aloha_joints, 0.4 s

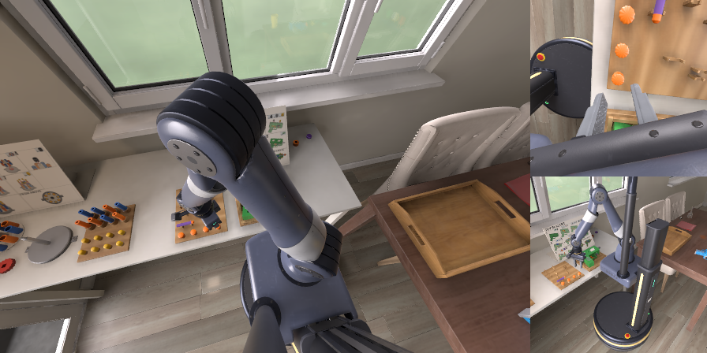R joints -54 37 111 -1 32 -60, 264 284 849, 1 0 -100, 90 43 1, 36. Torso joints 508. Base. Head -13 58. Camera 7 139 1519, 52 -12 -85, -23 -97 0
[-0.950, 0.641, 1.938, -0.011, 0.556, -1.055, 0.32, 0.508, 0.000, 0.000, 0.000, -0.228, 1.012]

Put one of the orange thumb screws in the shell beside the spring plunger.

[-1.017, 0.776, 1.903, 0.004, 0.450, -1.085, 0.32, 0.508, 0.000, 0.000, 0.000, -0.228, 1.011]
